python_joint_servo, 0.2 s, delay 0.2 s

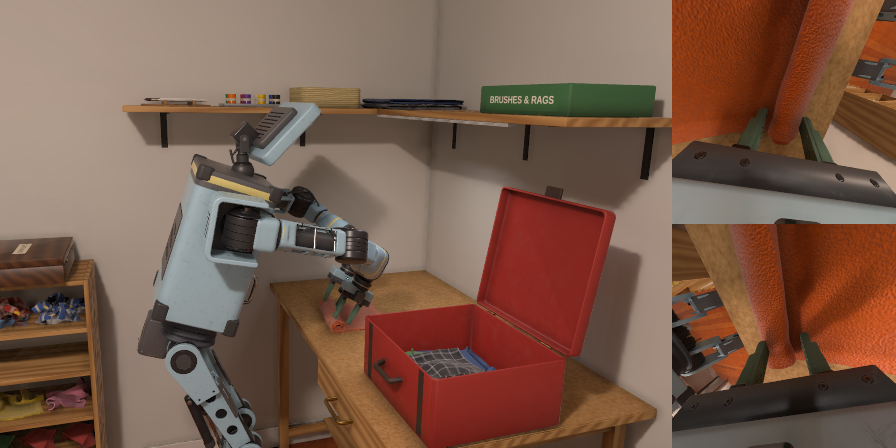R joints 98 -3 -114 59 -62 80 -34, 414 30 36, -48 0 -88, 88 -1 -48, 45. L joints 104 30 -120 81 113 -77 -47, 425 209 34, -48 0 -88, -88 1 48, 46. Torso joints 465. Base. Camera -142 -1782 767, 27 94 -21, 96 -28 2
right.servo_j([1.710, -0.055, -1.984, 1.029, -1.079, 1.388, -0.588])
right.gripper.move(0.045)
left.servo_j([1.809, 0.523, -2.086, 1.410, 1.977, -1.345, -0.828])
left.gripper.move(0.046)
torso.move(0.465)
base.move(0.000, 0.000, 0.000)

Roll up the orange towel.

right.servo_j([1.720, -0.047, -1.988, 1.053, -1.095, 1.365, -0.574])
left.servo_j([1.815, 0.531, -2.087, 1.427, 1.959, -1.323, -0.816])
